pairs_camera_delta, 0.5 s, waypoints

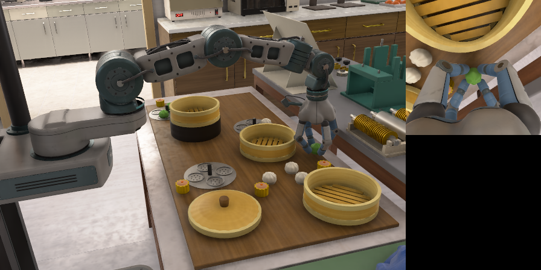R 347 35 1188, 11 90 43, 96 -20 17, 32, tips 0 -25 157, 26 0 157, 0 26 157, -26 0 157. Base. Camera 1306, -5 -91 -42

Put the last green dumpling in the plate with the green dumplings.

position x=-64 y=-76 z=+21 rotation rx=-0.1 ry=-0.2 rz=+0.4 grip=-15 thumb thumb_x=+0 thumb_y=+4 thumb_z=-2 index index_x=-7 index_y=+0 index_z=-3 middle middle_x=+0 middle_y=-8 middle_z=-3 ring ring_x=+6 ring_y=+0 ring_z=-3 | base forward=+0 left=+0 turn_left=+0.0
